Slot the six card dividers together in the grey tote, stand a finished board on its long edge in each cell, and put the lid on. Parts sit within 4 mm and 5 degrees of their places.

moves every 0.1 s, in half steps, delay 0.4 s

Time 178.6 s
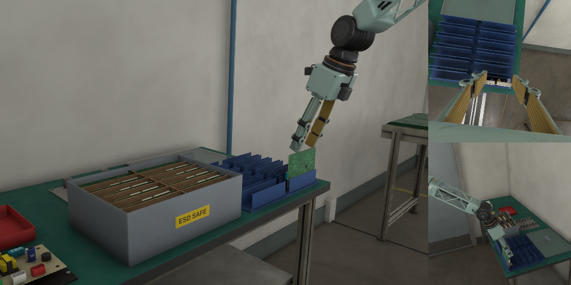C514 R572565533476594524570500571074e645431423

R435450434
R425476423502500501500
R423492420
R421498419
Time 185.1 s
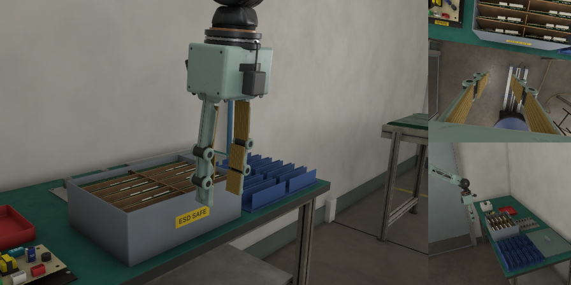C514 R507558406497600502569500573065e603417361

R508516491
hold
hold
hold
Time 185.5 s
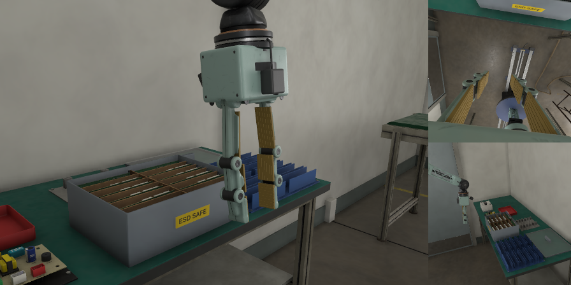C514 R519560394511599490569500572065e603417360

B502500500
B508500500
B516500500
B526500500
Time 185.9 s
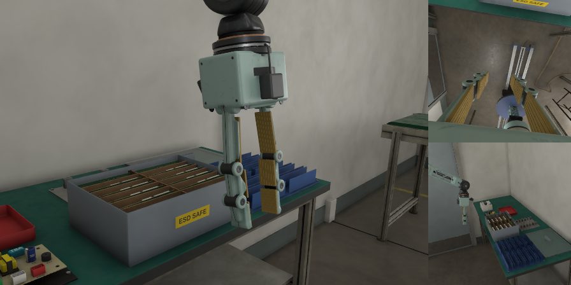C514 R519561394513598488569500572065e601418361

B534500499
B542500499
B549500499
B555500500
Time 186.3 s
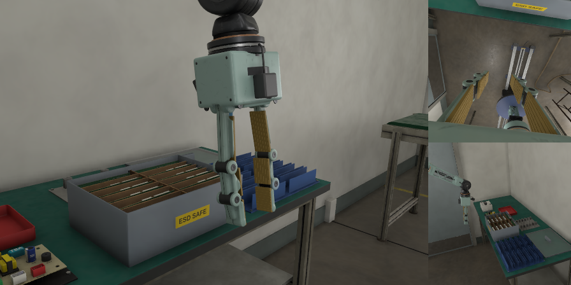C514 R516561396513599488569500572065e599418363

B560501500
B565501500
B568500499
B569500499
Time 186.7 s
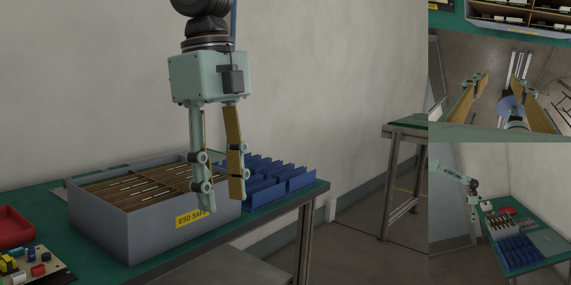C514 R504561410512599488570500572065e588418375

B569501499
B569501500
B567501500
B564501500
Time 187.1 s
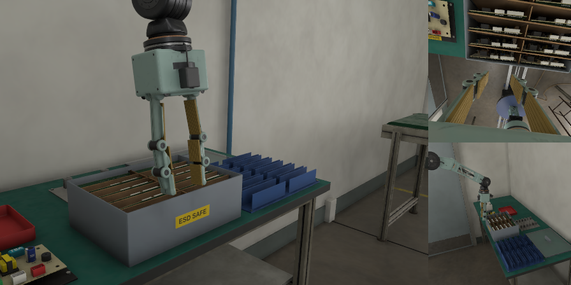C514 R485561429513598488570500572065e569418393

B560500499
B555500499
B549501499
B541501500
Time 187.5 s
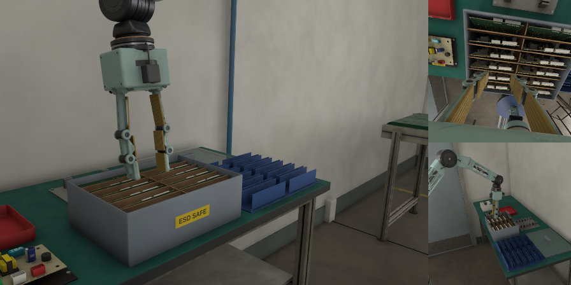C514 R464561448513598488570500572065e548418413

B534500500
B526500500
R500500500 B517501500
B508500500
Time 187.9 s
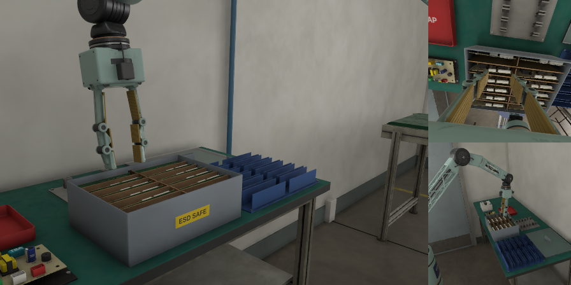C514 R449561464513598488570500572065e532419430

hold
hold
hold
hold
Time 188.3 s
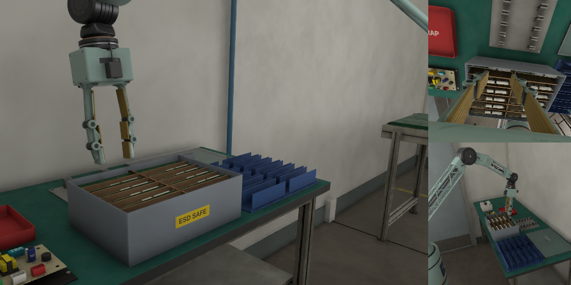C514 R441561471513598488570500572065e523419438

hold
R499524494
R497546489500498500500
R497552489
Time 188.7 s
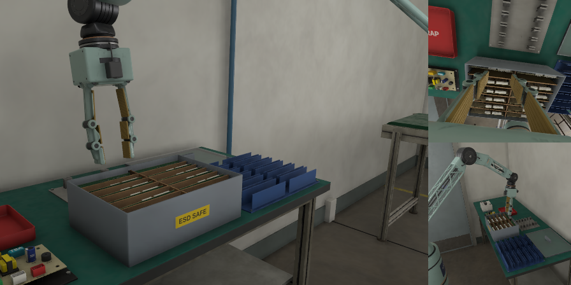C514 R442561471513598488570500572065e523419438

R500534496
R502522501
R499518502
R500508500
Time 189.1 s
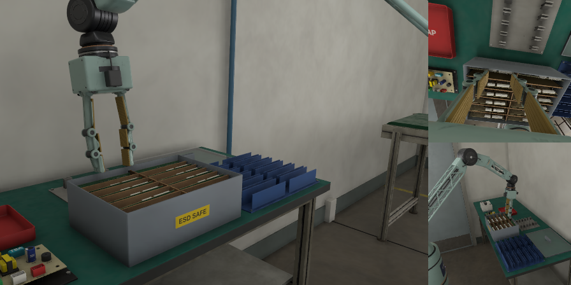C514 R441567470513598488569500572065e522420438

hold
R503508499
R504506498
R506506494
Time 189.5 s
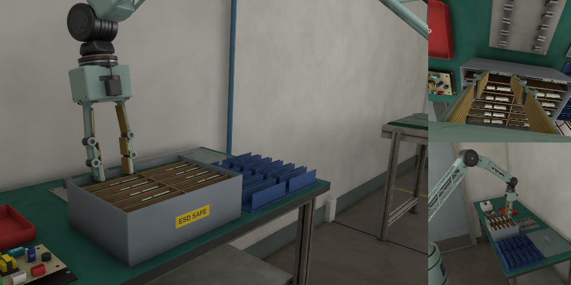C514 R441571470513598488569500572065e520423439

R508506491
R510506492
R510506492
R510506492
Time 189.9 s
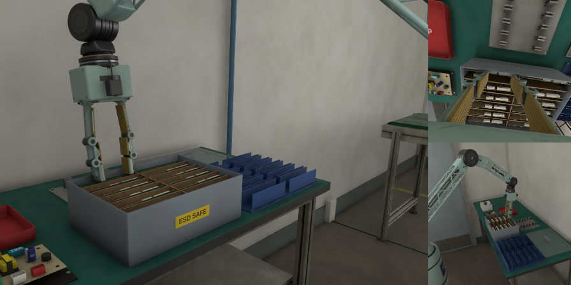C514 R442571469512598488569500572065e520422439

R511506490
hold
R504506498496500495500
R500506500494500494500
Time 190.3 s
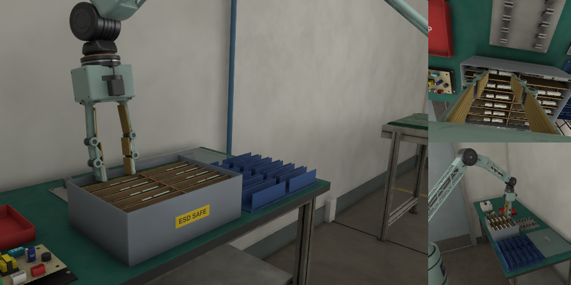C514 R443571468512599488569500572065e521421438

R499506502493500493500
hold
R499508502498500496500
hold
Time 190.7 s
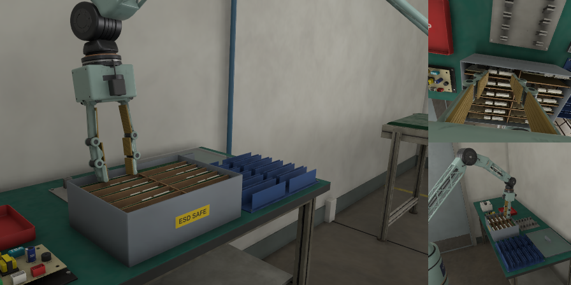C514 R444571467514598487569500572065e522420437

hold
hold
R502508501500500500514
R503508502
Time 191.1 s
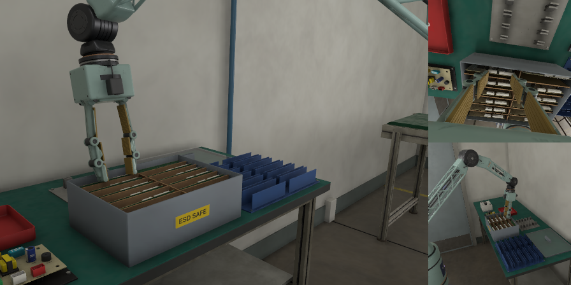C514 R444570467516597485569500572065e520423439

hold
hold
hold
hold
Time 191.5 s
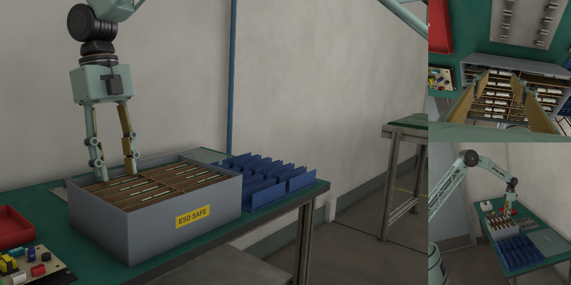C514 R444571467516597484569500572070e520423439

hold
R502502501498500496500
R502502501496500495500
R499504502493500493500
R500504500492500490500
R497504501490500489500
R499504502490500489500
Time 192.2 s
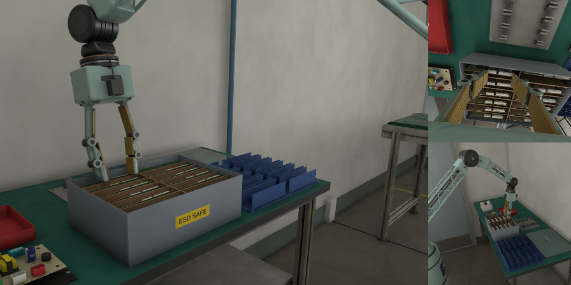C514 R444571467517597484569500572078e519424439

R498504503490500489500
R499504502488500488500
R499506502488500488500
R499506502490500489500
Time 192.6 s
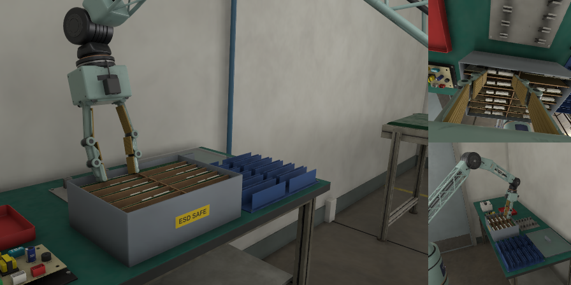C514 R444571468522595479569500572079e516429442

R497506501490500489500
R499506502488500488500
R498506503490500487500
R499506502491500488500
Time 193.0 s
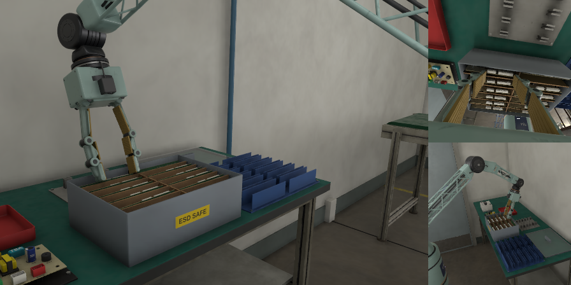C514 R444571468529592472569500572080e512436446

R497506501490500489500
R499506502490500489500
R497506501490500487500
R497504501488500485500
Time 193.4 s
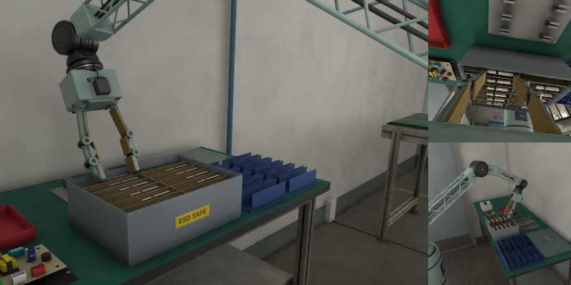C514 R443571469536587465569500572080e508446450

R498504503488500485500
R498500503488500488500
R499500502492500490500
R499500502494500491500
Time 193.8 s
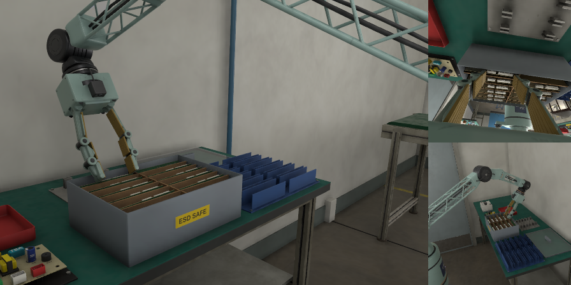C514 R442571469542581459569500572079e503456454

R499502502
R499504502497500498500
hold
R499500502498500499500
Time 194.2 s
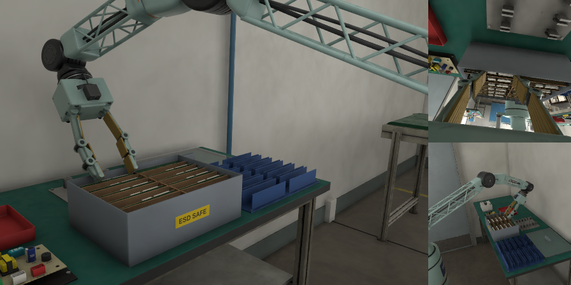C514 R442571470548574454569500572079e499468457

hold
hold
hold
R500502500500500500486
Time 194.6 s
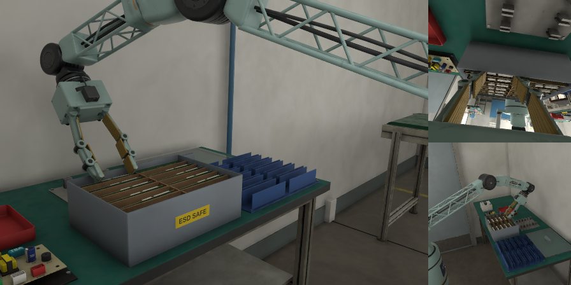C514 R442572470550572452569500572079e498472458

hold
hold
hold
hold
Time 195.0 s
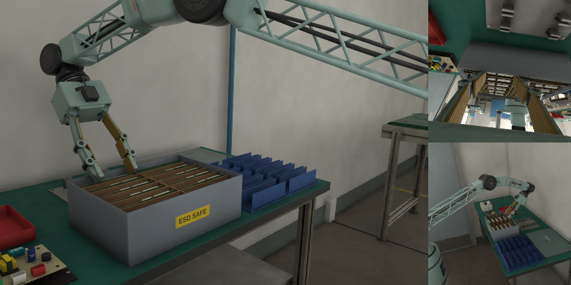C514 R441571470550572452569500572079e498473458

hold
R500494500
R501490498502500501500
R504484498506498506500
R507482497510496511500
R504488498512494512500
